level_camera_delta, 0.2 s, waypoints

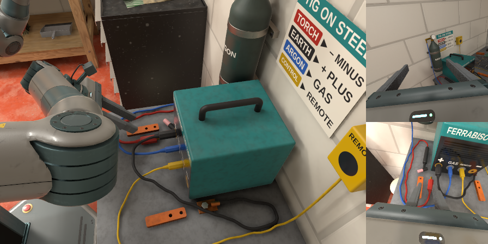R -144 586 480, 65 75 14, 21 -1 -98, 36. L -192 266 775, 96 10 -28, -29 10 -95, 128. Camera 670, 1 77 64, 100 -1 0

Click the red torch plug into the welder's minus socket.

R491511502 L500500499500500500500
